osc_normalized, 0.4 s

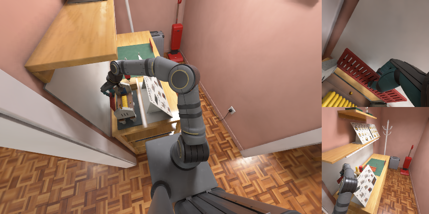R 466 324 207, 5 0 -100, 13 99 1, 1, tips 13 30 105, 17 42 105, 4 45 105. Base. Head -15 58. Camera 7 141 716, 51 -14 -85, -26 -97 0

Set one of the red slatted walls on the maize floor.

[0.001, -0.019, -0.001, 0.001, -0.002, -0.046, 1.00, 0.000, 0.000, 0.000, 0.000, 0.000, 0.000, 0.000, 0.000, 0.000, 0.000, 0.000, 0.000, 0.000, 0.000]
